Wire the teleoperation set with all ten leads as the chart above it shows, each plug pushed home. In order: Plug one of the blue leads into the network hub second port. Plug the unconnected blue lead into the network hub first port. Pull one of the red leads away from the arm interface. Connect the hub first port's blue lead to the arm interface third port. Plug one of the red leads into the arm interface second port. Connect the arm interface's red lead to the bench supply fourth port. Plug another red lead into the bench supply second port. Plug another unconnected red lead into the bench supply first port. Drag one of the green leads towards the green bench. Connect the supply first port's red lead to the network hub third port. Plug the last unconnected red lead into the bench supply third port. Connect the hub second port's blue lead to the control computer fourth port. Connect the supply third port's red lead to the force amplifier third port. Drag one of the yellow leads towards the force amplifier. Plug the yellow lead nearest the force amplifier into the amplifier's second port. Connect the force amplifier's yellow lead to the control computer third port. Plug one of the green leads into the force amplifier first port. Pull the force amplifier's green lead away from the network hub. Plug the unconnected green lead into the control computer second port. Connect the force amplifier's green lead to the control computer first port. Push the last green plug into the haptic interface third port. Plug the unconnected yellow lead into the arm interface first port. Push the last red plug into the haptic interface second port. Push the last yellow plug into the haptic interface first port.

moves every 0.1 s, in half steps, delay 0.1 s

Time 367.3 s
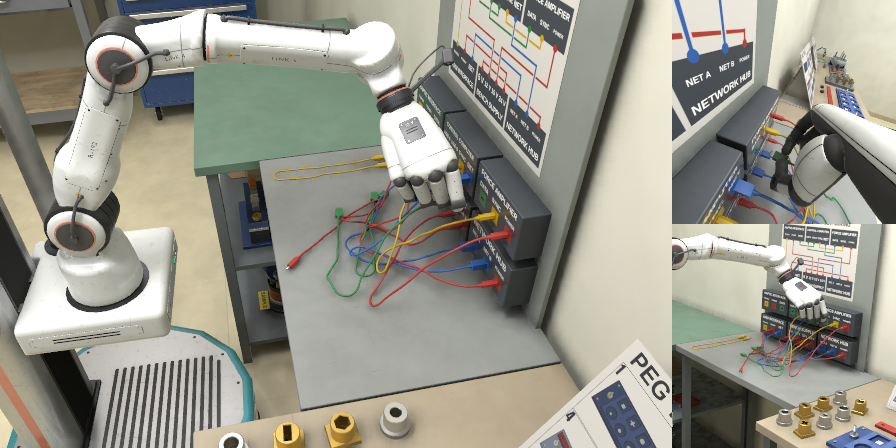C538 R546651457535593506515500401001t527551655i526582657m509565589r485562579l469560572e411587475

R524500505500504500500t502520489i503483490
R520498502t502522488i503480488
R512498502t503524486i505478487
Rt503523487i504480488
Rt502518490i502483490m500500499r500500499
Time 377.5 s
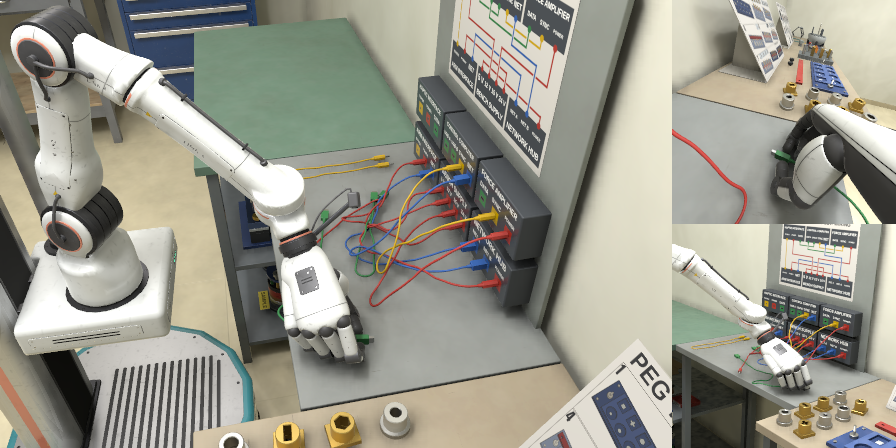C538 R504694413539592503506500400006t525547654i525587656m509561605r486557593l470555584e389580466

Ri501495500
Rt499503500i500495500
Ri500495500
Rt499503500i500495500
Rt499499500i500499500
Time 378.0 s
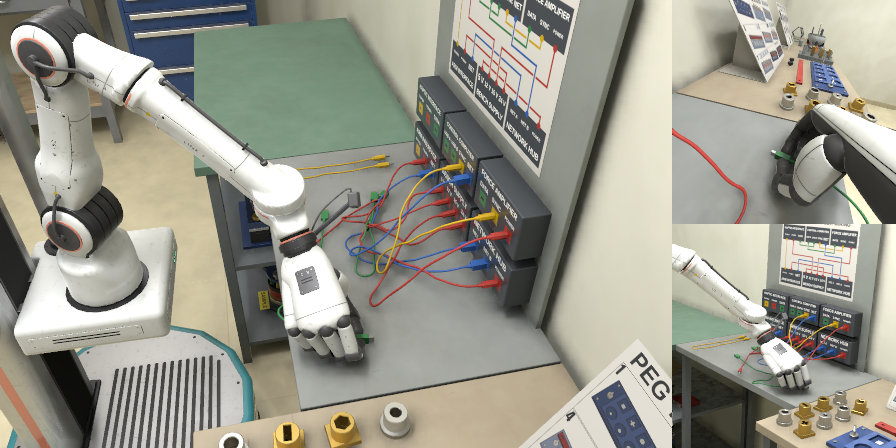C538 R504694413539592503506500400000t525551654i526580657m509561605r486557593l470555584e389580466

Rt500503498i501496497m500501498r500500498l501500499
Rt501508496i502492495m500500496r500500496l501501496
Rt501512495i502489494m500500495r500500496
Rm500500495r500500496l501501496
Rt501512496i502489495m500500495r500500496l501501497
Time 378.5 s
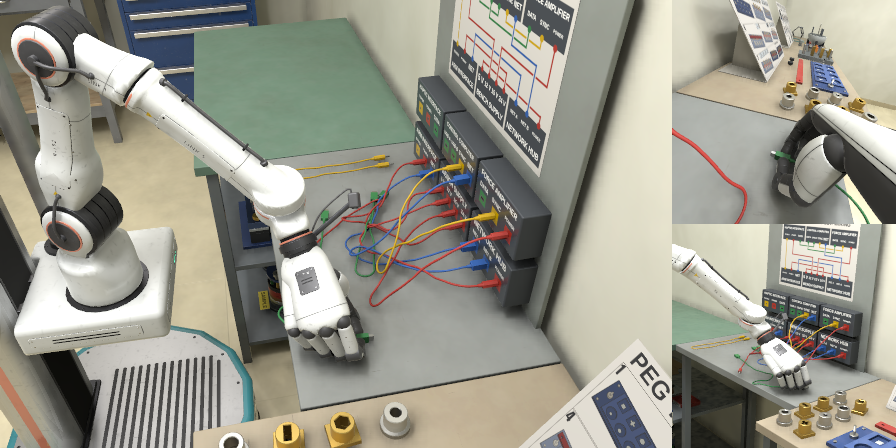C538 R504694413539592503506500400000t525553653i526578655m509562600r486557590l470556581e389580466

Rm500500496r500501496l501501497
Rt501512495m500500496r500501496l500501497
R499504498i502488494m500500496r500501496l500501497
Rm500500496r499501496l500501497
Rm500501496r499501496l500501497
